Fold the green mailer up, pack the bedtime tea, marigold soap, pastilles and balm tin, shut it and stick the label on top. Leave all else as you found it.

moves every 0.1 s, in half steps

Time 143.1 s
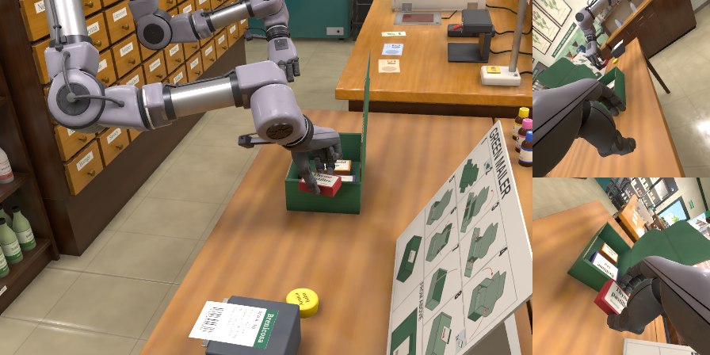C530 R517636485526597498537492592043t515516624i523575625m505574625r488543555l472540550e418583469 L500635605509598484496517599050t515486624i523421625m505421625r489460566l473462560e420594624

R532498623501478502500
R530500621500478500500
R525510607500480500500
R520524586500484500500t500512498
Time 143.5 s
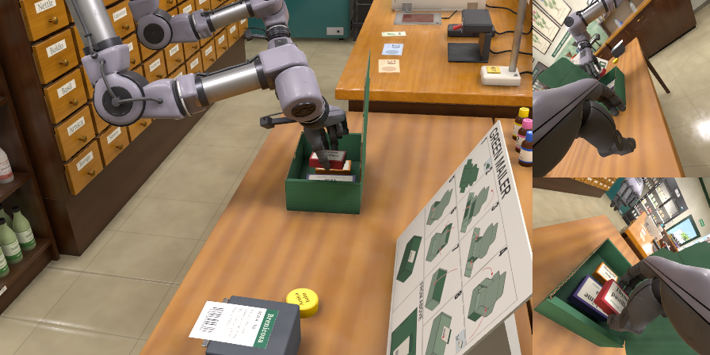C530 R523637514526597503520492598043t515516624i523575625m505574625r488543555l472540550e428591492 L500635605510598484496517599050t515486624i523421625m505421625r489460566l473462560e420594624

R515544558500488500500
R507560530
R501560509500498500500
R498546501
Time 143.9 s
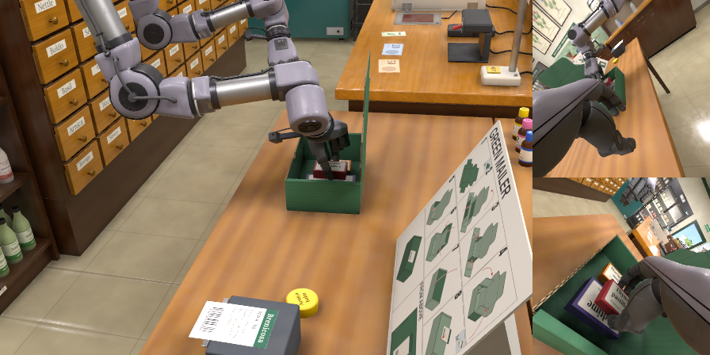C530 R525649520525597504516492598043t514516624i523575625m505574625r488543555l472540550e433592502 L500635605510598484496517599050t515486624i523421625m505421625r489460566l473462560e420594624

R499532498
R500518500t500509499i500496500m500495499
Rt500503500i500499500m500498500
Rt500499500i500501500m500501500
hold
